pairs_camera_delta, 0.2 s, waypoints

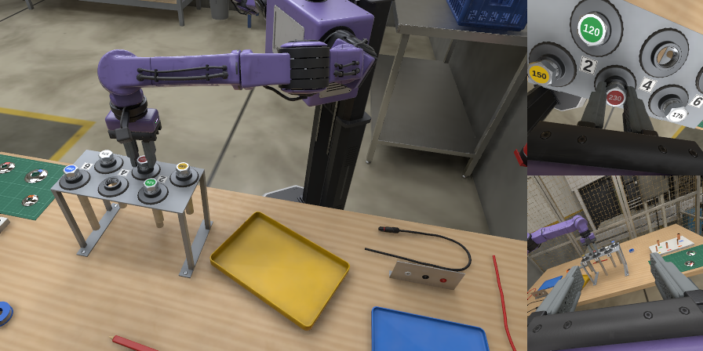R -360 -612 1148, -18 71 -68, -97 -2 24, 94. L -268 -35 814, -2 74 68, -100 -6 3, 26. Camera 780, 3 -73 -68

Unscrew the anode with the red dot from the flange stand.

R: position x=+0 y=+1 z=-1 | L: position x=-1 y=+1 z=-1 rotation rx=+0.9 ry=-26.6 rz=-23.6 grip=-26
